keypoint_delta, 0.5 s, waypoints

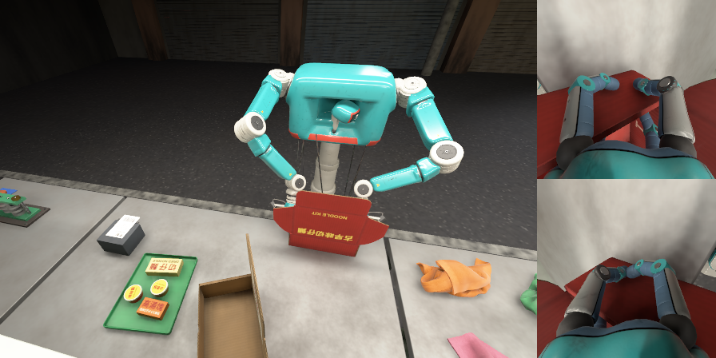R 84 809 659, -10 84 -53, 82 37 44, 10, tips 0 -3 120, 8 0 114, 0 21 119, -20 0 121. L 336 791 595, -13 84 -53, 56 -38 -74, 30, tips 0 21 121, 22 0 119, 0 -22 119, -16 0 121. Base. Camera 1619, -1 62 78, 100 1 0

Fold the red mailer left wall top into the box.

R498501501507502501490495492t500524478i490500493m499483491r536488469 L502503499487511523520489479t500474486i479501490m499522490r536501474
